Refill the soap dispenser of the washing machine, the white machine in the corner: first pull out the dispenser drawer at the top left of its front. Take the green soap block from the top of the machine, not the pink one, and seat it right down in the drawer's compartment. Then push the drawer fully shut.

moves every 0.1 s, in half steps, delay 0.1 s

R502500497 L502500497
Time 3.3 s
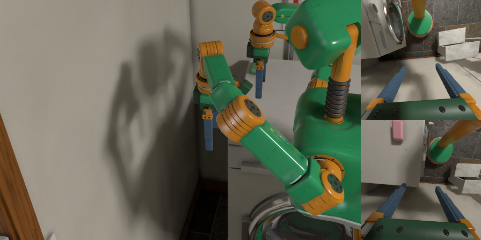C536 R548693544501600500476500403080e596645552 L509687482500600500477500403080e522638434

R502504497 L502504497
R501512498e500514500 L502514497e500514503
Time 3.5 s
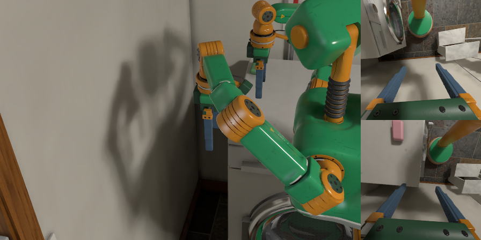C536 R548693544501600500476500403080e596646552 L509687482500600500477500403080e522638434

R501524498e498526499 L501526498e500530503
R501538498e500538500 L501538498e500540503
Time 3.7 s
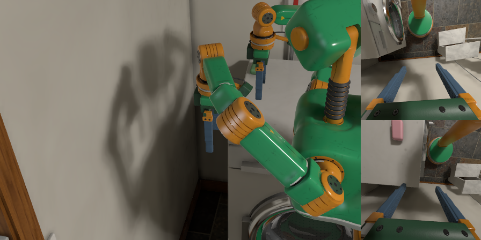C536 R548694544501600500476500403080e596647552 L509688482500600500477500403080e522639434

R502548497e499546504 L502548497e497544500
R502552497e499550504 L502552497e497546498
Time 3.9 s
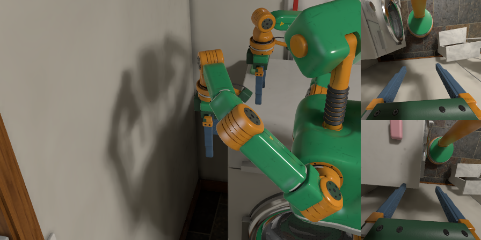C536 R548699544501600500476500403080e596651552 L509694483500600500477500403080e522643434

R502546497e499546502 L502546497e498544499
R502540497e500542500 L502542497e500542503
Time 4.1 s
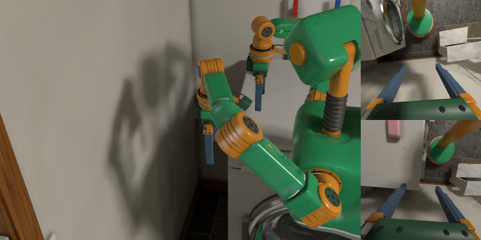C536 R548704544501600500476500403080e596656552 L509698482500600500477500403080e521648434

R502540497e498540499 L502540497e500542503
R501540498e500542500 L501540498e500542503
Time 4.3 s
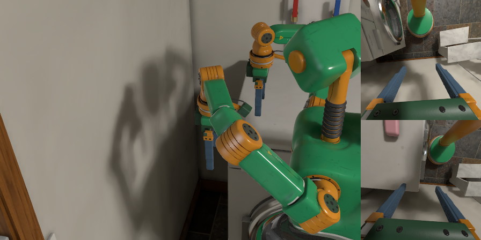C536 R548708544501600500476500403080e596660552 L509703482500600500477500403080e521652434

R501540498e499542502 L501540498e499542502
R501538498e500540500 L502538497e499540502
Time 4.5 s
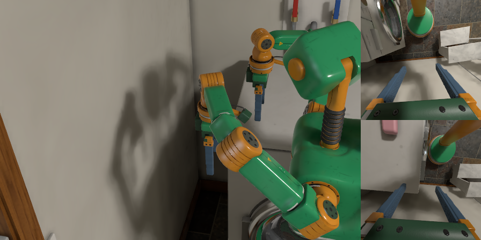C536 R548714544501600500476500403080e596665552 L509708483500600500477500403080e521657434

R502536497e498538499 L502538497e502540501
R502538497e498540499 L502540497e502542501
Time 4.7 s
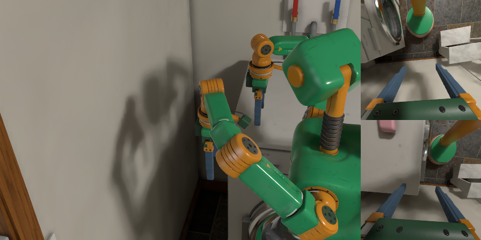C536 R548718544501600500476500403080e596669552 L509712482500600500477500403080e521661434

R502542497e500542500 L502542497e500544503
R501542498e499544502 L500542497e500544503
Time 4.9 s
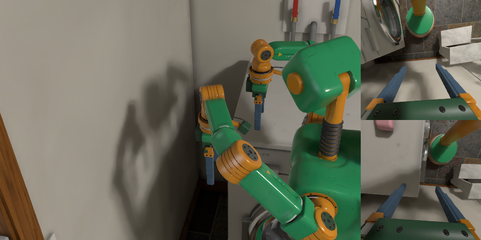C536 R548722544501600500476500403080e596673552 L509717482500600500477500403080e522665434

R501538498e498542499 L501538498e500542503
R501530498e498536496 L502530497e504540505
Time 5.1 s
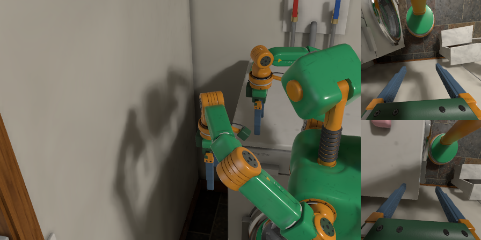C536 R548727544501600500476500403080e596678552 L509721482500600500477500403080e522670434

R501518498e498522496 L502518497e505526503
hold
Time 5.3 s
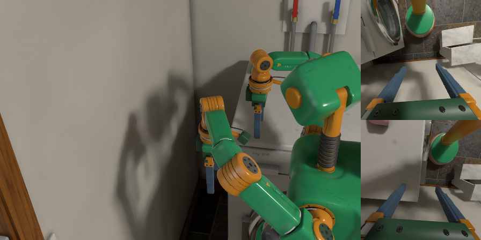C536 R548730544501600500476500403080e596682552 L509724482500600500477500403080e522674434

hold
hold
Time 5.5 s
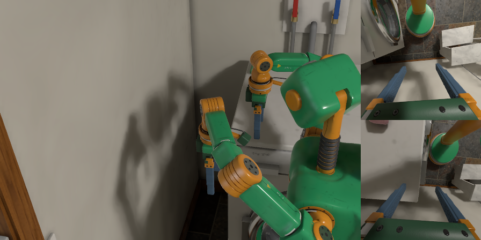C536 R548730544501600500476500403080e596683552 L509724482500600500477500403080e522675434

hold
R493494500497504505500 L500504500
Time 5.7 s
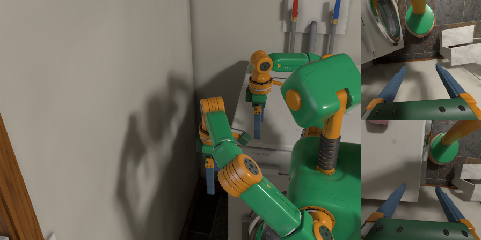C536 R548730544501600500476500403080e596683552 L509724482500600500477500403080e522675434

R482486502491510509500 L498506503503500500500
R465474507483520517500 L495510507504500501500
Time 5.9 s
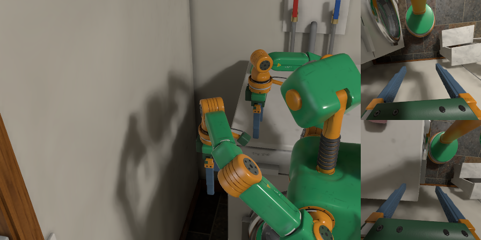C536 R547729544499600498474498403080e596683552 L509725483500600500477500403080e522675435

R449462513475528524500 L493516510506500502500
R434454520469536530500 L490522515509500501500
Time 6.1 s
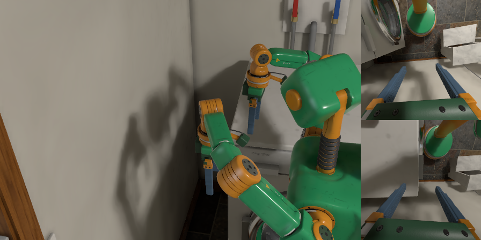C536 R542726546492599491467489406080e595683552 L508726484500600502477502403080e522676435

R427452524466540534500 L488528521510500500497
R425452530465542536500 L484534526512498501500
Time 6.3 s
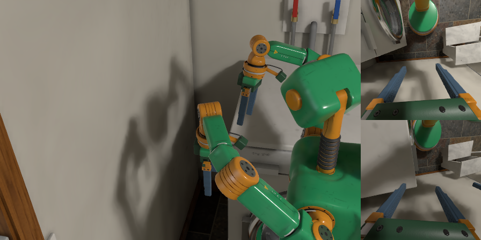C536 R535721548479596481456473414080e594684553 L507729486500600505477505403079e521677434

R427456534464542533500 L482536529514498500500
R426460538464544533500 L484538530516500502500
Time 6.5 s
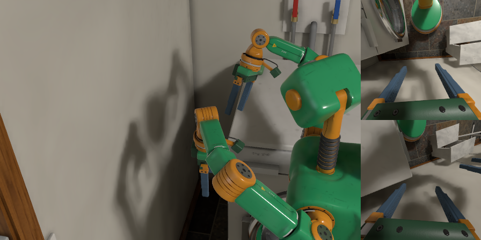C536 R527716552464589473449456426080e593685554 L505733489500600509477509403077e519679435

R428464542462546532500 L482542532518500503497
R430468546462546529500 L484542533518500503500
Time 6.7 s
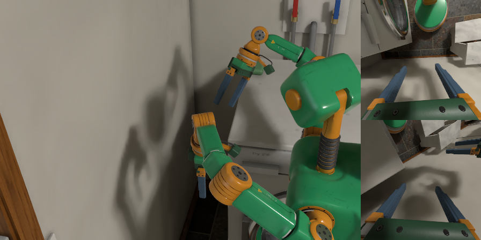C536 R519712556449580468444441442080e591686555 L503737493499599515477514404074e517681435

R431474549463546528500 L487542532517500500500
R435478554461548527500 L488542534517502500500
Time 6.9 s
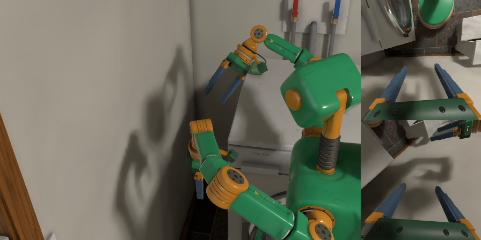C536 R512709561437570467442429460080e589688556 L501742496499598521477520405074e516684435

R438482559461548527500 L490544535519502501497
R443486563460548525500 L495544535522502501500
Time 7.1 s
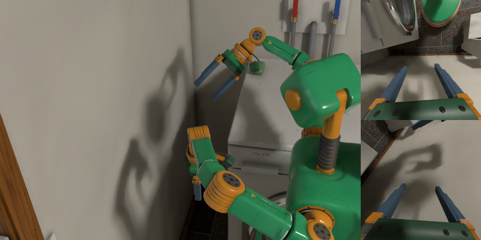C536 R505707567425559469444419481080e588690557 L499747500499596526477526406071e514687435

R449488565461548524500 L496542534520502499500
R456490569461550524500 L498542533520502499500
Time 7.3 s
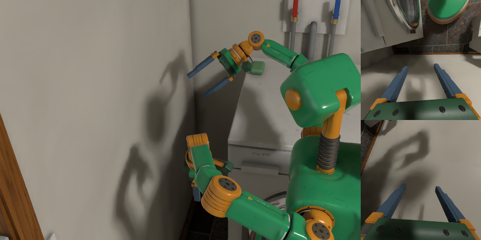C536 R499706574416548475450413503080e587692558 L499751504500594533476532408071e512691435

R462492574461550524500 L503542534522502501497
R472494578461550524500 L507542535523502499500
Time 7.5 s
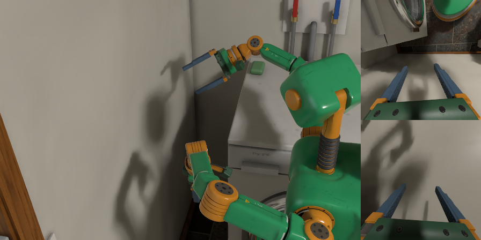C536 R494705582409537484460412523080e587695559 L498756508500592540475539411068e511694435

R479498581461550524500 L510542534524502497500
R488500582461550524500 L515540535524504497500
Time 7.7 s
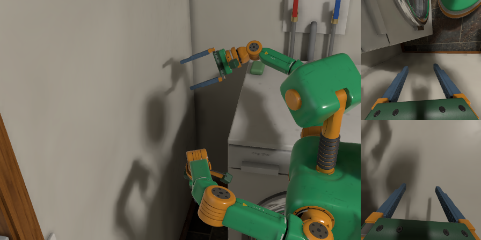C536 R492705588405530493469413538080e587697560 L499760511501589545475544414068e510698435

R497502584462550522500 L519538536524504497496
R507504583464552523500 L526536536527504497500e496536502
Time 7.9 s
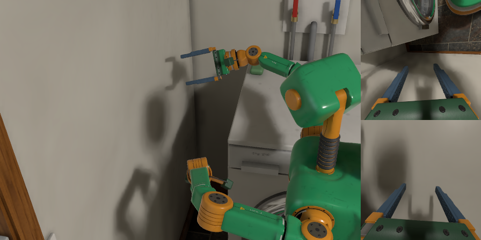C536 R490705599403520509489419558080e587700560 L500765516503584554474553419064e509702435

R516506585464552523500 L531532532528504495500
R526508585467552523500 L537528531529504494500
